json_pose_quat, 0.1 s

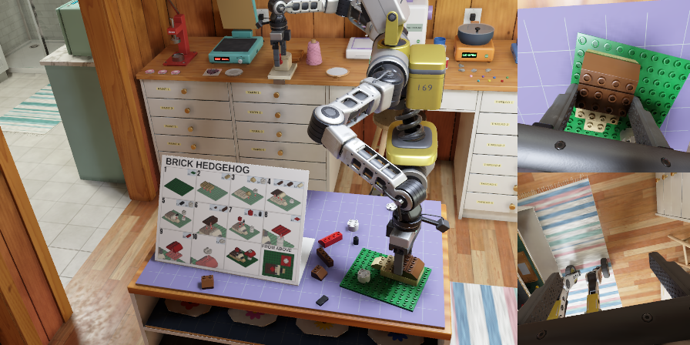R 488 -287 229, 0 0 -100, 0 -100 0, 110. L -31 650 57, 0 0 -100, 28 96 0, 63. Base. Camera 2 1707 1019, 25 -80 -55, -97 -25 -8
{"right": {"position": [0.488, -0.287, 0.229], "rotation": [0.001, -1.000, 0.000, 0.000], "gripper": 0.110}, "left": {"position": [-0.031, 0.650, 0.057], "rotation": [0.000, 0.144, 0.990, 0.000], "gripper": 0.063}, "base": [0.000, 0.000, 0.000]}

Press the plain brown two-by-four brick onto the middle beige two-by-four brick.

{"right": {"position": [0.488, -0.285, 0.229], "rotation": [0.000, -1.000, 0.000, 0.000]}, "left": {"position": [-0.031, 0.650, 0.043], "rotation": [0.001, 0.143, 0.990, -0.001], "gripper": 0.053}}
